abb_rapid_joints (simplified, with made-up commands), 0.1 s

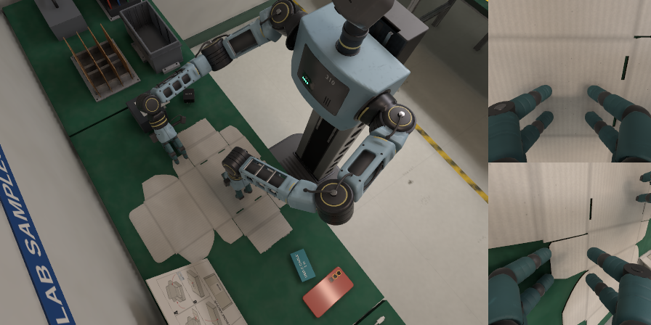R joints 47 28 -37 59 82 -85 -81, 568 -171 32, -2 61 -79, -3 79 61, 41, tips 19 -29 131, 19 28 131, -19 28 131, -19 -28 131. L joints 88 22 -109 93 -93 71 164, 452 52 31, -1 1 -100, -4 100 1, 41, tips 19 28 131, 19 -29 131, -19 -29 131, -19 28 131. Torso joints 682. Base. Camera 663 366 1102, -24 -32 -91, -83 56 2
T_ROB_R: MoveAbsJ [47.5,28.5,-37.4,59.3,82.0,-85.1,-80.8], v10, fine, tool0;
T_ROB_R: g_MoveTo 41.2;
T_ROB_R: Set_thumb [18.5,-28.9,131.1];
T_ROB_R: Set_index [18.6,28.5,131.5];
T_ROB_R: Set_middle [-18.6,28.4,131.5];
T_ROB_R: Set_ring [-18.6,-28.5,131.1];
T_ROB_L: MoveAbsJ [88.3,22.1,-108.6,93.1,-92.7,71.2,163.9], v10, fine, tool0;
T_ROB_L: g_MoveTo 40.9;
T_ROB_L: Set_thumb [18.6,28.5,131.2];
T_ROB_L: Set_index [18.6,-28.6,131.0];
T_ROB_L: Set_middle [-18.6,-28.7,131.0];
T_ROB_L: Set_ring [-18.6,27.9,131.0];
Set_torso [682.2];
Set_base [0.0,0.0,0.0];

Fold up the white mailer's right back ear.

T_ROB_R: MoveAbsJ [47.3,27.8,-37.7,58.6,81.7,-84.5,-81.1], v30, fine, tool0;
T_ROB_R: g_MoveTo 40.2;
T_ROB_R: Set_thumb [18.5,-27.9,131.1];
T_ROB_R: Set_index [18.6,28.4,131.5];
T_ROB_R: Set_ring [-18.6,-28.9,131.2];
T_ROB_L: MoveAbsJ [86.6,21.3,-110.7,91.9,-94.4,68.4,164.5], v150, fine, tool0;
T_ROB_L: g_MoveTo 40.7;
T_ROB_L: Set_thumb [18.6,28.7,131.3];
T_ROB_L: Set_index [18.6,-28.8,130.9];
T_ROB_L: Set_middle [-18.6,-28.7,130.9];
T_ROB_L: Set_ring [-18.6,27.8,131.1];
Set_torso [683.1];
Set_base [-0.1,-0.1,0.0];
